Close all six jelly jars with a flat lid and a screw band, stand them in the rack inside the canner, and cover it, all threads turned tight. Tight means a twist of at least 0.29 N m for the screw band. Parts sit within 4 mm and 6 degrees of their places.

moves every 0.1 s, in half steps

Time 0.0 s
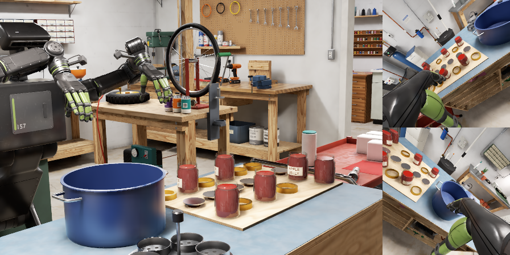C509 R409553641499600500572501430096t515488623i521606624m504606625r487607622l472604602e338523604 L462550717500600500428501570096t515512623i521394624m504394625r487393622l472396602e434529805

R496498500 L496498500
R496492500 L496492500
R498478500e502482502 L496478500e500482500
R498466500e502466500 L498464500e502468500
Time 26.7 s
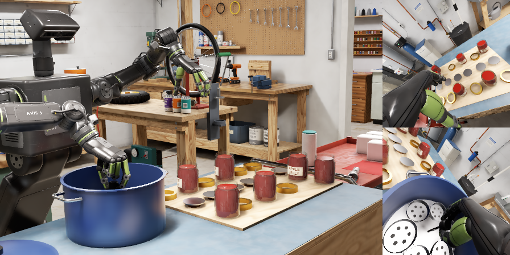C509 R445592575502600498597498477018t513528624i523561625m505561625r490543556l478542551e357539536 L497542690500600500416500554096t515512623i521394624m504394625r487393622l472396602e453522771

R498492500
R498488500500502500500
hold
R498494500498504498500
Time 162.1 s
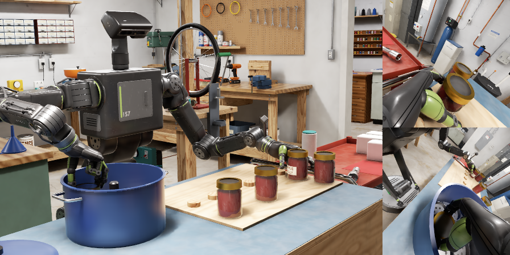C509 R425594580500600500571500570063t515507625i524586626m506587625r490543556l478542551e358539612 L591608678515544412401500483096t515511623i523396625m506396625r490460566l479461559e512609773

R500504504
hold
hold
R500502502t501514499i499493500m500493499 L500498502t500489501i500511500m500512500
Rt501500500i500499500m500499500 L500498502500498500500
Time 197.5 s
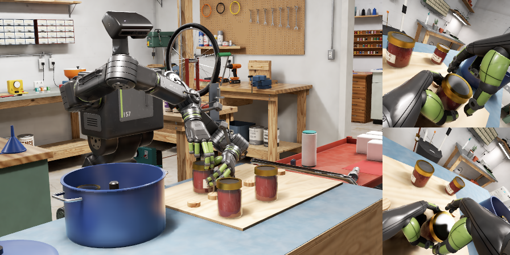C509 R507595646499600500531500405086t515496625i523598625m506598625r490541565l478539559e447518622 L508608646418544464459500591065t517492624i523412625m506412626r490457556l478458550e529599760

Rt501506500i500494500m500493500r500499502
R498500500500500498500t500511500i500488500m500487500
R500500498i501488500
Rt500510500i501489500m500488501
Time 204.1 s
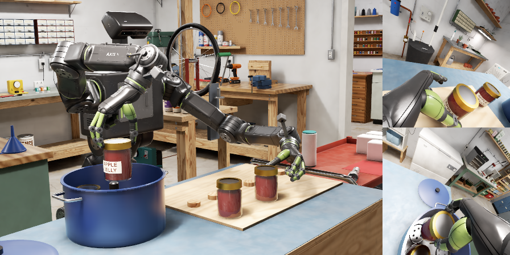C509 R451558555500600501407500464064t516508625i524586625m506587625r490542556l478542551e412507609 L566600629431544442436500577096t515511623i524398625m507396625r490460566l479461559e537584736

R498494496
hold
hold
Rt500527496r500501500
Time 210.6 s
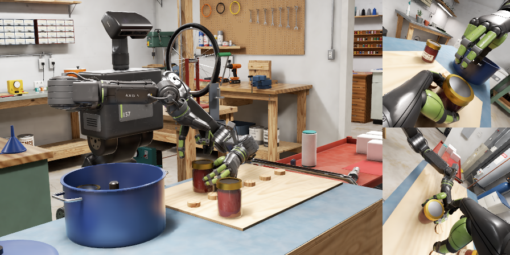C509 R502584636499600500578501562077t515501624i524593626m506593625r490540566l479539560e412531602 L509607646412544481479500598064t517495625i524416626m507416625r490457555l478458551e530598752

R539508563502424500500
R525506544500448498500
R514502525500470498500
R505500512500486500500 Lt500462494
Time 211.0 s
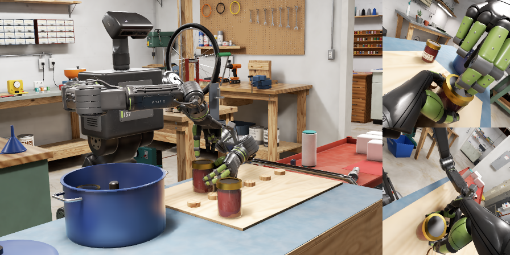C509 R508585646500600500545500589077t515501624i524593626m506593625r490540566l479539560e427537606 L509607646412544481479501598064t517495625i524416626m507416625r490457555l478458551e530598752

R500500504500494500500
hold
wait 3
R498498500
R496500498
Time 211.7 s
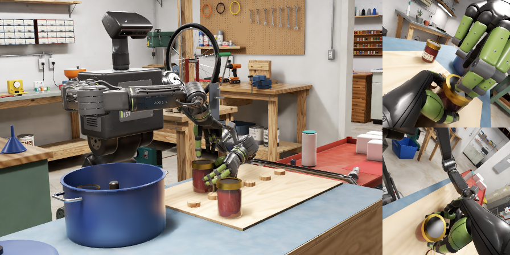C509 R508586646500600500543500590077t515501624i524593626m506593625r490540566l479539560e428537606 L509607646412544481479501598064t516495625i524416626m507416625r490457555l478458551e530598752

hold
R498498500
Re504492502
hold
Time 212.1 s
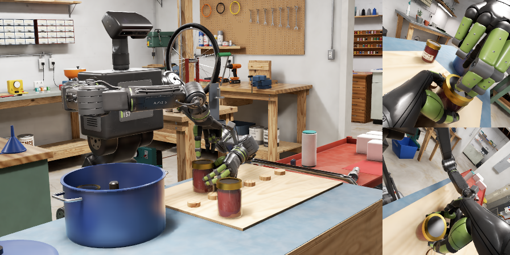C509 R508586646500600500543500590077t515501624i524593626m506593625r490540566l479539560e428537606 L509607646412544481479500598064t516495625i524416626m507416625r490457555l478458551e530597752

R498500502t500496500i500504500m500504500
R494508502
R492516505t500496500i500504500 Lt499462494
R492524505
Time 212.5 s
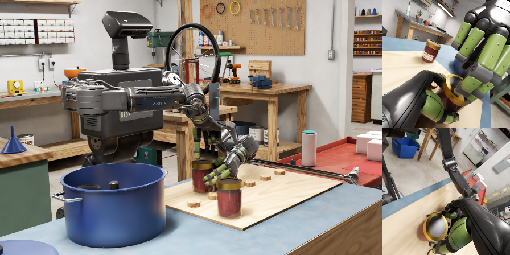C509 R508588646500600500543500590085t515497624i524597626m506597625r490540566l479539560e427537606 L509607646412544481479501598064t516495625i524416626m507416625r490457555l478458551e530597752

R492528505498500500500
R492526505
R494520504
R496512502
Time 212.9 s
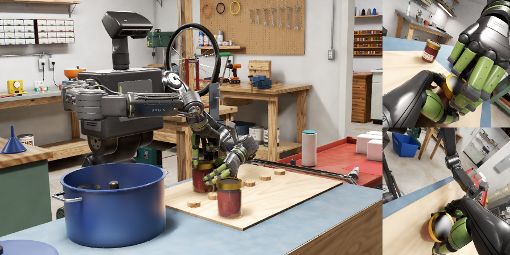C509 R506594647500600500543501590086t515496624i524598626m506597625r490540566l479539560e427540606 L509607646412544481479500598064t516495625i524416626m507416625r490457555l478458551e530597752

R498506502
hold
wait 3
Rt500503500i500497500m500496500
Rt500512500i500489500m500488500
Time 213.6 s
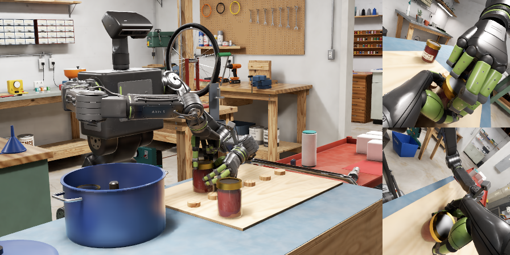C509 R506595647500600499543501590085t515497624i524597626m506596625r490540566l479539560e427541606 L509607646412544481479500598064t516495625i524416626m507416625r490457555l478458551e530597752

Ri500489500
Rt500511500i500489500m500488500
Rt500501500i500496500m500499500
Rt500507500i500499500m500496499l500500499
Rt501516500i499496500m500493499r500500497l500500498
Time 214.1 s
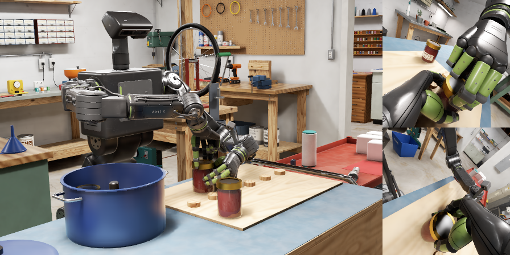C509 R506595647500600500543501590066t515505624i524587626m506587625r490540566l479539559e427541606 L509607646412544481479500598064t516495625i524416626m507416625r490457555l478458551e530597752

Rt501524498i499491500m500488498l501500497 Lt498462494
Rr500500497
Rt501524497i499489499m500486498r500500497l501500497
R500498500500502498500r500500497
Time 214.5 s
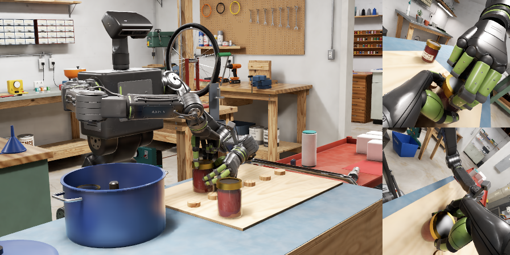C509 R506595647500600499543501590064t516507625i524586625m506587625r491540562l480539556e427541606 L509607646412544481479500598064t516495625i524416626m507416625r490457555l478458551e530597752

R500498502500512498500l500500497 L498502502500498500500
R498498502500524500500r500500497 L498502504500494500500
R500498500500546500500e473476492 L498502504500488500500
R500498500500568500500t500524498i499490500r499501497l500501498 L498502504500484500500
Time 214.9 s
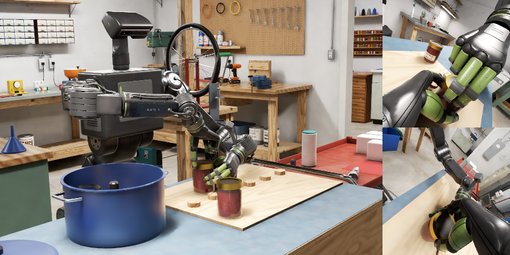C509 R506595647500600499565501576064t516507624i524586625m506586625r491539559l479539554e423538604 L509607646413544476474500596064t515495625i524416626m507416625r490457555l478458551e530598754

R498498502500570498500e476444498 L496502506500484498500
R498496502500564498500 L496502506500486498500
R500496500500560500500 L496502504500488500500
R500498500502560500500r500501499l500501499e505448512 L496502502500488500500
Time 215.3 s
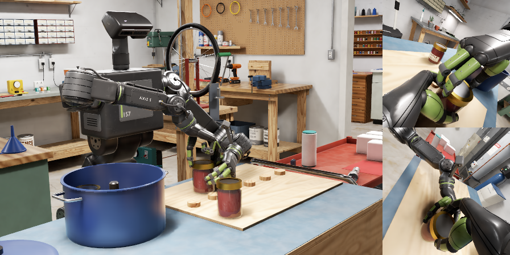C509 R506595647500600499593501536064t515507625i524586626m506586625r490540557l479540552e419527605 L509607646416544468465500594064t515495625i524416626m507416625r490457555l478458551e529598758

R500498500500560498500 L496502502498490500500
R500498500500562498500 L498502502498494500500
R502496500500564498500r500502499l500501499 L498502502500494500500
R502496500500572498500e535500511
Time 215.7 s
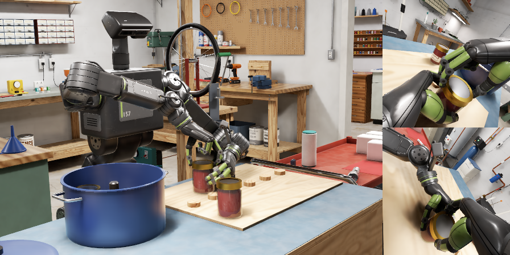C509 R507595647500600499599500490064t515507625i524586626m506586625r490542556l478541551e422522607 L509607646417544465460500592064t515495625i524416626m507416625r490457555l478458551e529599760

R502498500502588498500
R502496500502594498500e566496529
R502496500500590498500
R502496500498580498500
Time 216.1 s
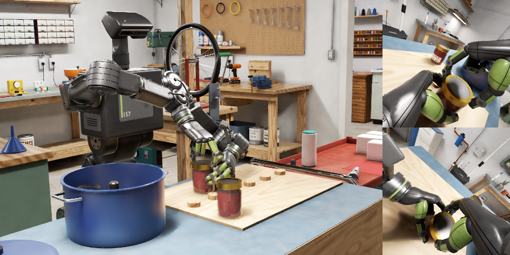C509 R507595647500600500572500430064t514507624i524585626m506586625r490543556l478542551e435521612 L509607646417544464460500592064t515495625i524416626m507416625r490457555l478458551e529599760

R500496500500568498500e555498534
R498496498500560498500t503525498 L496502502
R498496498500558500500 Lt501462495
R500496500500554500500
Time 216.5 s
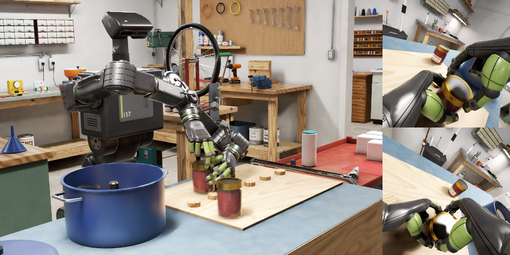C509 R507595647500600500533500406064t514506625i524585626m506586625r490543556l478542551e446522619 L509607646418544464460500592064t515495625i524416626m507416625r490457555l478458551e529599760

R500496500500548500500
R498496500500538500500
R498496500500526500500
R498496500500516500500
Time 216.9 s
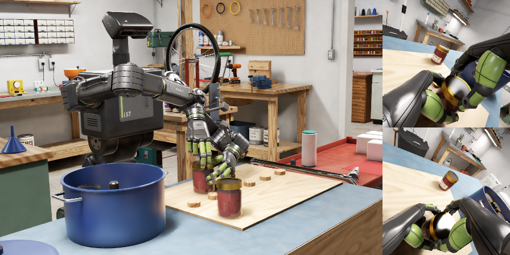C509 R507595647500600500509500400064t514507625i524585626m506586625r490543556l478542551e451525623 L509607646418544464460500592064t515495625i524416626m507416625r490457555l478458551e529599761

Rt504525498
hold
hold
R498496500500508500500
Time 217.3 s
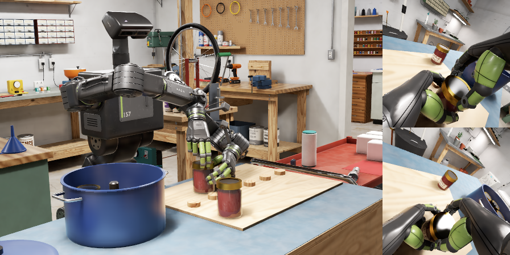C509 R507595647500600500507500400064t515507625i524585626m506586625r490543556l478542551e452525623 L509607646418544464460500592064t515495625i524416626m507416625r490457555l478458551e529599761

R498496500500516498500
R498496500500522498500e511498511
R498496500500524500500
R498496500498524500500
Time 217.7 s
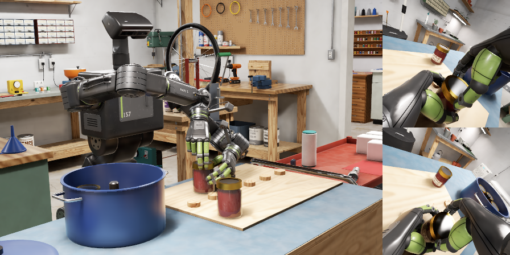C509 R507595647500600500490500400064t515507625i524585626m506586625r490543556l478542551e454525625 L509607646418544464460500592064t515495625i524416626m507416625r490457555l478458551e529599761

R498496500500520500500
R498496500500512500500
hold
hold
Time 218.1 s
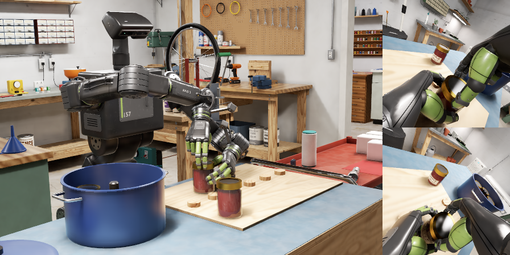C509 R507595647500600500483500401064t515507625i524585626m506586625r490543556l478542551e455526626 L509607646418544464460500592064t515495625i524416626m507416625r490457555l478458551e529599761

R498494500500496500500t503519499i499493500m500490499
R498492500500492500500t501506500i500498500m500497500 Lt502462495
R498490498500480498500t499499500i500501500m500501500
R498488498500464498500t499497500i500503500m500503500
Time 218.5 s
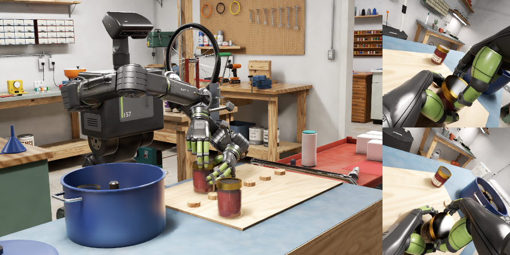C509 R508594647501600500495500400067t516505625i524586626m506587626r490543556l478542551e454525625 L509607646418544464460500592064t516495625i524416626m507416625r490457555l478458551e529599761

R496490500498452500500t499495500i500505500m500505500
R496498500498450502500t499490500i500510500m501511500r500500503l500499504
R496504500500460502500t500492500r500499504l500499503
R496506500502474500500t500496500m501505500r500498507l501498506e485496489
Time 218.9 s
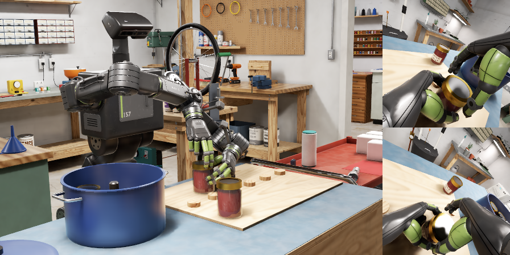C509 R507595647500600499527499404086t515495625i524596626m506598626r490542559l478541554e449523621 L509607646418544464460500592064t516495625i524416626m507416625r490457555l478458551e529599761

R496504500500488500500r500499504l500499503
R498500500500496500500r500500504
Rr500500502l500500502
Rr500500502
R496498500t500504500i500496500m500496500r500499503l501499503
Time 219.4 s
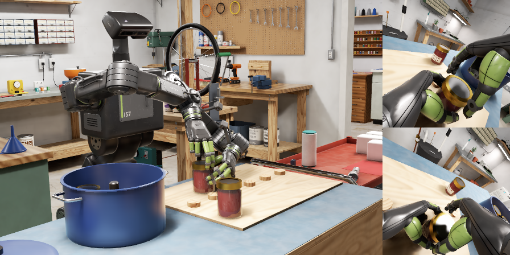C509 R508595647500600499531500405086t515496625i524597626m507597626r490541564l478540558e447523620 L509607646418544464460500592064t516495625i524416626m507416625r490457555l478458551e529599761

R494500502t500510500i500490500m500489500
R494500504t500510499i500490499m500489499
Rt500509499i500490499m500489499
Rt500510500i500496500m500499500
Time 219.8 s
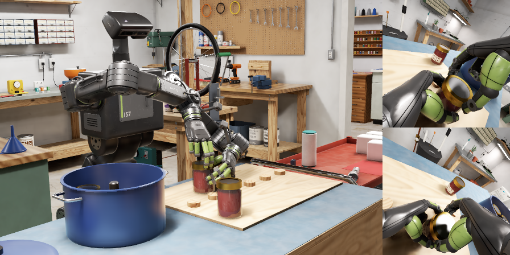C509 R507595647500600499530500405067t515505624i524587625m507588625r490540566l479539559e448523620 L509607646418544464460500592064t516495625i524416626m507416625r490457555l478458551e529599761

R496498500502506498500t500504501i500498501m500497500r500500499
R496498500502516498500t501514500i499494500m500493499r500500497l500501498
R498498500500528500500t502523498i499487499m499486497l501500497
R498498500500538500500t502526497i499487499r500500497
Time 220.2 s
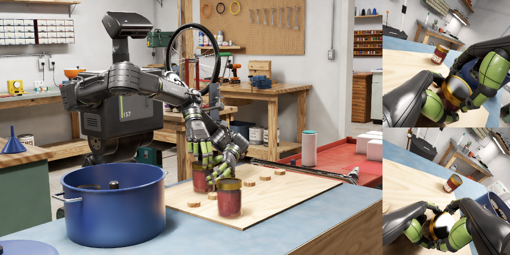C509 R507595647500600500519500402064t515507625i524586625m507587625r490540564l479539558e449524622 L509607646418544464460500592064t516495625i524416626m507416625r490457555l478458551e529599761

R498498500500542500500t502527497i499486499m499485498r500500497l501501497
R496498500500540500500m500485498r500500497l501500497
R496496500500532500500r500500497
R496496500500522500500r500500497l500500498e511498511
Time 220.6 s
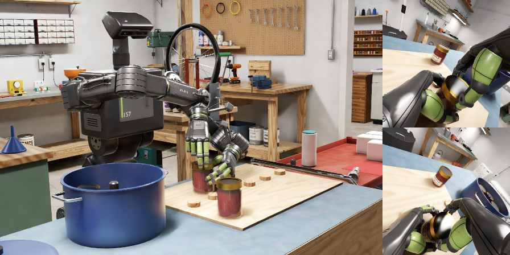C509 R507595647500600500491500400063t512508625i525585625m507587625r491540561l480539554e454526625 L509607646417544464460500592064t515495625i524416626m507416625r490457555l478458551e529599761

Rt506526497l500500498
R496498500500504500500t508526497r499501497
Rt509526497i497487499l500501498
hold
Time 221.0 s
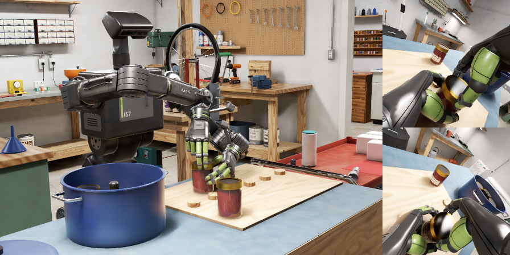C509 R507595647500600500487500401063t511508624i525585625m507587625r490541557l479540552e454526626 L508607646417544465461500592064t515495625i524416626m507416625r490457555l478458551e529599760

Rt507520499i498490500m499488499r500501499 L498504500t501471497i498513498m500515497
Rt502507500i500497500m500496500r500500501l500499501 L498504500500496498500t500490500i499504500m500505499
R498498500500500500500t499499500i500501500m500501500l500499501 Lt500501500i500499500m500499500
R498498500500486500500t499497500i500503500m500503500 Lt500503500i500497500m500497500
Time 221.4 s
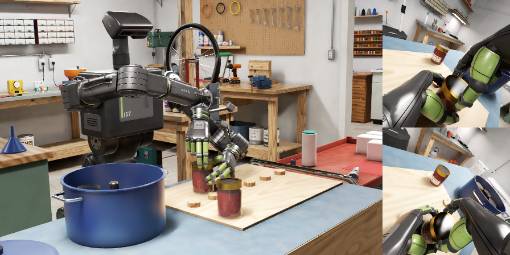C509 R507595647500600500489500401066t511506624i525586625m508589626r490541558l478539552e454526626 L508607646418544464460500592068t516497625i524414626m507414625r490457555l478458551e529599761

R496498500500476500500t500495500i500505500m500505500 Lt499505500i500495500m500495500
R496498500500482500500t502487500i499512500m499513500r500500502l501499502 L498500500t499513498i500485500m499482500r500502504l501502503
Rt503489500i499512500m499510500l501500505 Li500487500m499484500l500501503
Rt503493500i499508500m499506500r500499506 Lt500506499m499489500r500502507l500501504
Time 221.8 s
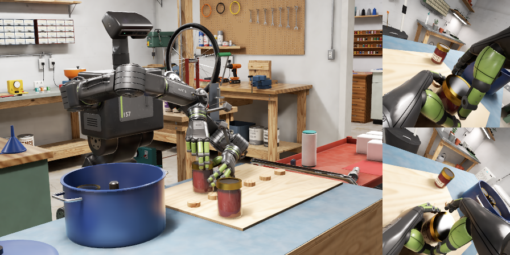C509 R507595647500600500499500400091t513494625i524599625m507600626r490541560l479539555e453525624 L508608646418544464459500591095t515509624i524400626m507398625r490458559l478459553e529599761

Rl500500503 Li500497500m500498500r500501504l500501502
Rt501501500r500500504l500500502 Ll501502504
Rt501501500r500500502l500500502 Lr500500502
Rr500500502 L496498498r500500502l501501503
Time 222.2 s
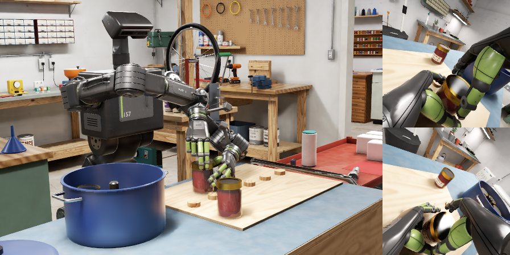C509 R507595647500600500499500400090t514495625i524600626m507600626r490540565l479539559e453525624 L509608646418544463459500591095t515508624i524398626m507398625r490459563l479461557e529599761

Lr500500502
L496498498r500500502l500500502
hold
hold
Lr500501501
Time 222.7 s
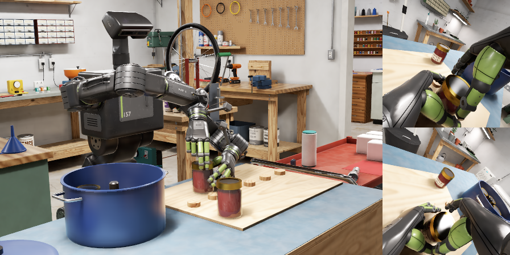C509 R507595647500600500499500400090t515495625i524600626m507600626r490540566l479539559e453525624 L508608646418544463459500591095t515508624i524398626m507398625r490459565l479461560e529599761

Rt500511500i500489500m500489500 L502496502t500502500i500498499m500498500
R494498498 L508494505
R492498499502500498500t500510500i500490500m500489500 L523490506
R494498500t500509499i500490499m500488499 L537486507500498500500
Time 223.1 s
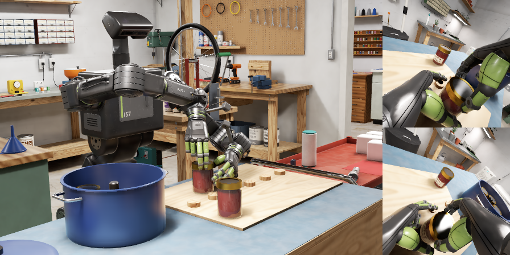C509 R506595647501600500499501400069t515505625i524588626m507589626r490540566l479539559e452525624 L512607647418544463459500591096t515510624i524396625m507396625r490460566l479461560e529598761

Rt500501500i499500500m500500499 L556480502500496500500
Rt500509500i499498500m500497499r500501498l500500499 L574476493500494500500
Rt501520499i499494500m500493499r500500497l501500497 L578476472500490500500
Rt501526498i499489500m499489499 L568480445500486500500
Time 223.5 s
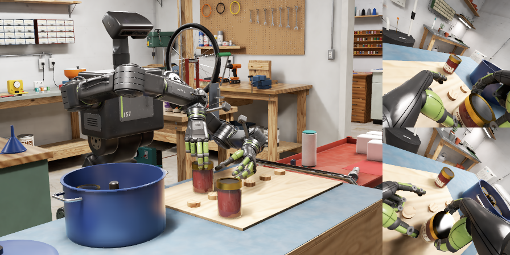C509 R506595647500600501499501400065t515508625i524588625m507588625r490540564l479539557e452525624 L529602643420544458453500589096t515510624i524396625m507396625r490460566l479461560e533595758

R496494498t501523498i499488500m499488499r500500497 L548484420500486500500
R496488498500498500500t502526497i499485499m500484498r500500497l501500498 L527490402500484500500
R489476493500494500500l500500498 L506494389500482500500
R477460486500488500500t501526497m500485498r500500497l500500498 L493496382502482498500
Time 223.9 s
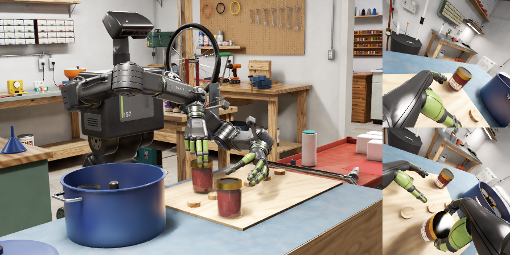C509 R505593646500600501503501400064t516507625i524586625m506587625r490540561l479539555e451524623 L535601620425543449444500583096t515510624i524396625m507396625r490460566l479461560e532592739

R460446473498478500500l500500498 L488496389502484498500
R443432458500466498500 L487496407500486498500e478470415
R430426447500456500500r500501498l500501498 L487498433500490498500
R419426440500450500500e352468445 L491498459500492498500
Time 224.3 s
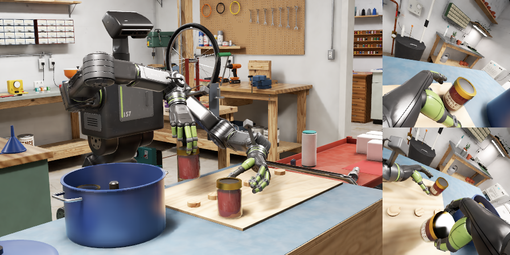C509 R493579636500600500531500405064t515507625i524586625m506587625r490540558l479540553e432515612 L533600602430544444437500578096t515510624i524396625m507396625r490460566l479461560e528586721

R415428438500448500500e332482454 L495500480
R415426438498446500500r499501499l500501499e321502469 L498498494
R415426438498446500500e318522485
R415428438500446502500e330538503
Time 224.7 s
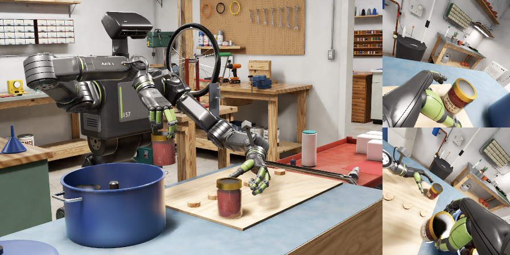C509 R474563621501600501566500425064t515507625i524586625m506587626r490541557l478541552e393515605 L533601600431544443436500577096t515510624i524396625m507396625r490460566l479461560e527585719

R415434436500446502500t500527496r500501499l500501499e347548517
R415448434498446500500e368556528
R413466432498446500500
R411486432498446502500
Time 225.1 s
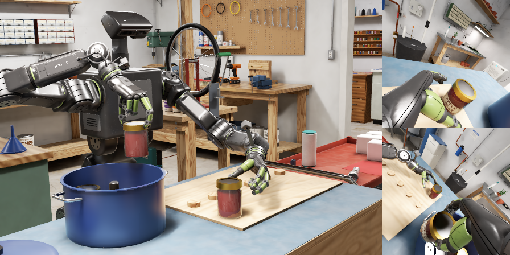C509 R455554606501600501591500458064t514507624i524586625m506587626r490542556l478542551e362527610 L533601600431544443436500577096t515510624i524396625m507396625r490460566l479461560e527585719

R415502436498450502500
R428510447498458500500
R447512462500468500500
R468506476498478500500
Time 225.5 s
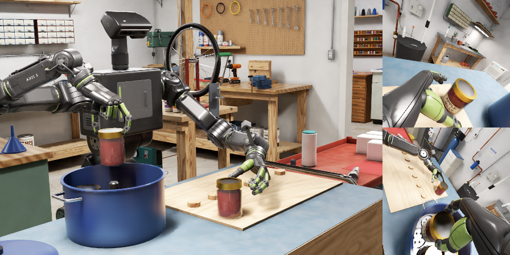C509 R441557594501600501599499485064t514507624i524586625m506587626r490542556l478542551e350537617 L533601600431544443436500577096t515510624i524396625m507396625r490460566l479461560e527585719

R483500491498488502500
R494498500
hold
hold
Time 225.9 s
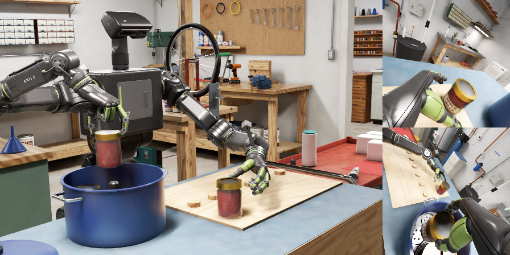C509 R439558593500600501599500488064t514507624i524586625m506587626r490542556l478542551e349537617 L533601600431544443436500577096t515510624i524396625m507396625r490460566l479461560e527585719

hold
hold
Rt503527497r500501499
R502492506 L502496506
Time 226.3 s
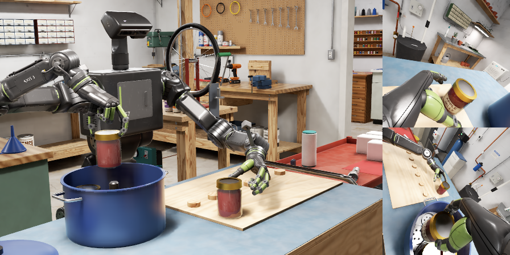C509 R439558593500600501599500488064t514507624i524586625m506587626r490542556l478542551e349537617 L533601600431544443436500577096t515510624i524396625m507396625r490460566l479461560e527585719

hold
hold
hold
hold
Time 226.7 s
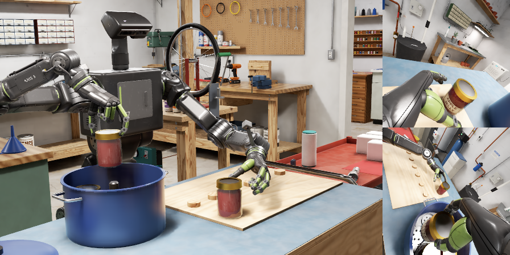C509 R440558594500600500599500488064t515507625i524586625m506586626r490543556l478542551e350537617 L534601600431544443436500577096t515510624i524396625m507396625r490460566l479461560e527585719

R500504506 L496500498500498500500
R500516506 L493502490
R500536506 L487508483498496502500
R502554506 L482510477498494500500
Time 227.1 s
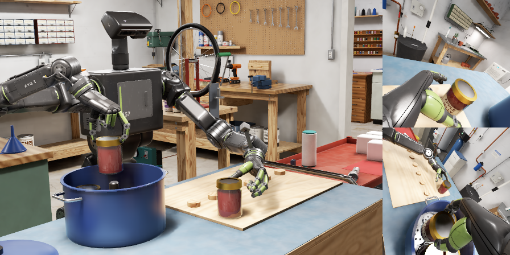C509 R440564594500600500599500488064t515507625i524586625m506586626r490543556l478542551e348538618 L532602597432543441434500575096t515510624i524396625m507396625r490460566l479461560e525585717

R502572506498502500500t500527496 L478516476500494500500
R500584506 L476514474500494500500
R500582506 L476514480
R500574504 L481510483
